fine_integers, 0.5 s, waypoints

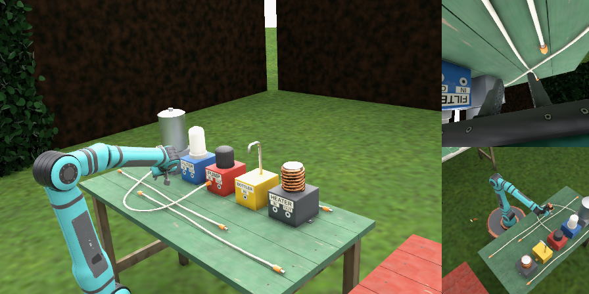R 567 181 112, 31 67 -67, -91 41 -1, 40. Camera -645 -1195 882, 73 59 -33, 61 -79 -7
56697,18051,11206,-13009,19940,5625,3994

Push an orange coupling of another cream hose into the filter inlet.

53065,22146,9611,-16506,17861,7285,3994
